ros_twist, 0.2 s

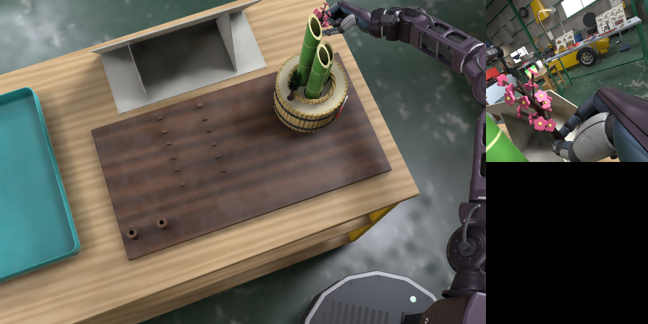R 416 -639 255, 75 54 -38, 58 -81 0, 0, tips 13 31 104, 13 47 105, 5 38 53, -9 35 47, -18 35 43. Base. Camera 457 68 1354, 6 -31 -95, -98 -21 1

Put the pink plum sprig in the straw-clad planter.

twist: {linear: {x: 0.004, y: -0.002, z: -0.021}, angular: {x: 0.05, y: -0.04, z: 0.00}}
gripper: {position: 0.000}
thumb: {thumb_x: 0.000, thumb_y: 0.000, thumb_z: 0.000}
index: {index_x: 0.000, index_y: 0.000, index_z: 0.000}
middle: {middle_x: 0.000, middle_y: 0.000, middle_z: 0.000}
ring: {ring_x: 0.000, ring_y: 0.000, ring_z: 0.000}
little: {little_x: 0.000, little_y: 0.000, little_z: 0.000}
cmd_vel: {linear: {x: 0.000, y: 0.000}, angular: {z: 0.00}}
